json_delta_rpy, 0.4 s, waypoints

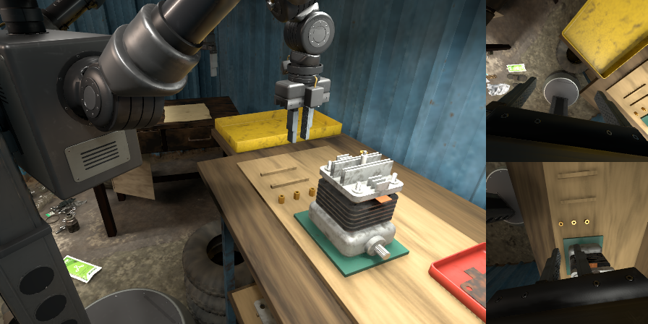R 364 -435 1046, 0 0 -100, 92 -39 0, 26. L 551 48 1102, 0 0 -100, 0 -100 0, 110. Camera -173 -690 1297, 70 53 -48, 61 -79 0

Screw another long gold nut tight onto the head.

{"right": {"position": {"x": -7.1, "y": 26.4, "z": -62.5}, "rotation": {"roll": 0.1, "pitch": -0.1, "yaw": 52.7}}, "left": {"position": {"x": 0.3, "y": -0.3, "z": 0.2}}}
